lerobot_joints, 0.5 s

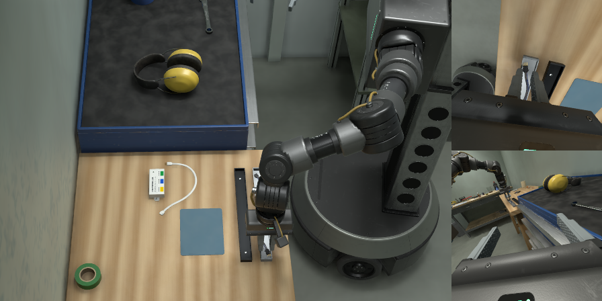R joints 35 43 -28 133 -43 4 -104, 432 -71 130, 18 98 -7, 98 -19 -4, 110. L joints -21 116 -9 82 -63 25 12, 360 721 25, -1 5 -100, 98 18 0, 17. Torso joints 639. Camera 382 1719 1634, 6 -62 -78, -99 -13 3
{"right_j1.pos": 34.7, "right_j2.pos": 42.6, "right_j3.pos": -27.5, "right_j4.pos": 132.6, "right_j5.pos": -43.5, "right_j6.pos": 4.4, "right_j7.pos": -104.5, "right_grip.pos": 100, "left_j1.pos": -20.7, "left_j2.pos": 115.8, "left_j3.pos": -8.7, "left_j4.pos": 82.1, "left_j5.pos": -62.7, "left_j6.pos": 25.0, "left_j7.pos": 12.3, "left_grip.pos": 15, "t1.pos": 639.1}

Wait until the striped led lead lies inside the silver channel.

{"right_j1.pos": 34.7, "right_j2.pos": 42.7, "right_j3.pos": -27.5, "right_j4.pos": 132.6, "right_j5.pos": -43.4, "right_j6.pos": 4.4, "right_j7.pos": -104.5, "right_grip.pos": 100, "left_j1.pos": -13.3, "left_j2.pos": 116.6, "left_j3.pos": -11.4, "left_j4.pos": 85.6, "left_j5.pos": -64.8, "left_j6.pos": 22.9, "left_j7.pos": 13.1, "left_grip.pos": 19, "t1.pos": 639.1}
